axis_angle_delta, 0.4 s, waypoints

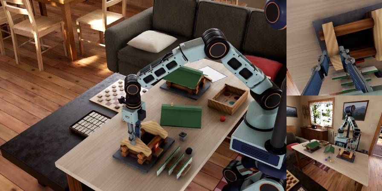R 453 376 117, 1 -1 -100, 5 -100 1, 27. Base. Camera -267 1265 1093, 50 -67 -55, -81 -59 -3

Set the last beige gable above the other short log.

position: 0.0 0.0 0.0; gripper: 4.1
base: 0.0 0.0 0.0
